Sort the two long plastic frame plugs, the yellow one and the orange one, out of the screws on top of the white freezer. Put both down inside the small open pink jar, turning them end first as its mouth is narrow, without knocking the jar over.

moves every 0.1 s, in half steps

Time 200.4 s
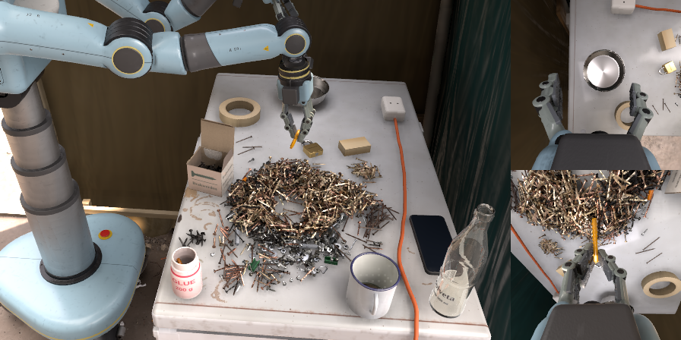C539 R527659481514599497407514533005e440606476 L526636572549587496492500400104e435636580

hold
hold
hold
hold
hold
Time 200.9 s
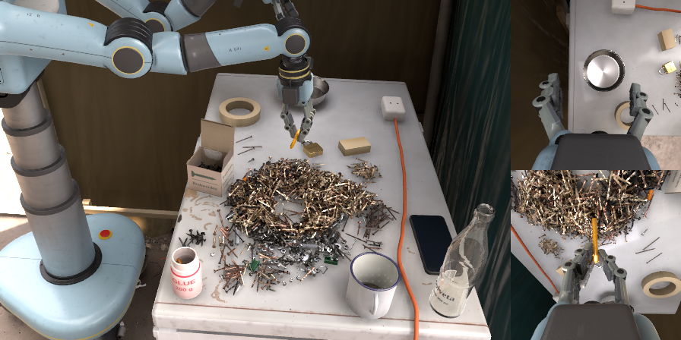C539 R527659481514599497407514533005e440606476 L526636572549587496492500400104e435636580

hold
hold
hold
hold
hold
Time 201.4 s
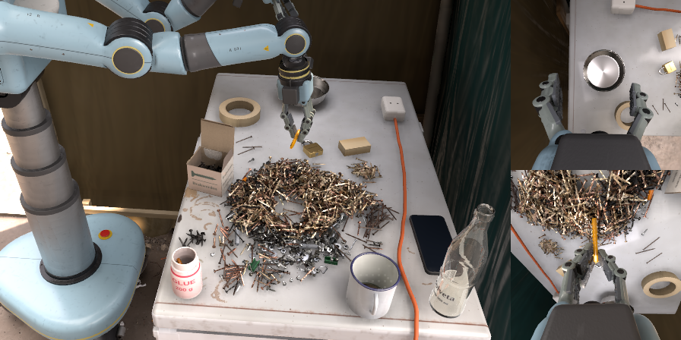C539 R527659481514599497407514533005e440606476 L526636572549587496492500400104e435636580

hold
hold
hold
hold
hold
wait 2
